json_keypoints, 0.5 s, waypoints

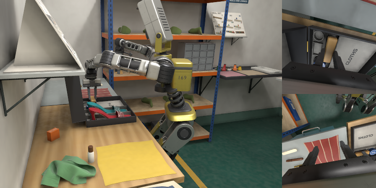R 336 -332 181, 9 3 -99, -30 95 1, 70. L 473 -76 59, -4 11 -99, -95 -31 0, 27. Base. Camera 172 1336 531, -1 -95 -30, -100 0 2
{"right": {"points": [324.4, -336.3, 300.8, 349.1, -375.0, 181.2, 322.2, -289.2, 181.7]}, "left": {"points": [477.1, -88.6, 178.2, 450.4, -83.1, 59.0, 495.0, -68.6, 58.9]}, "base": [0.0, 0.0, 0.000]}

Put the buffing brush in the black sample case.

{"left": {"points": [476.9, -89.2, 164.1, 455.1, -82.2, 44.9, 490.3, -70.8, 44.9]}, "base": [-0.1, 0.0, 0.000]}
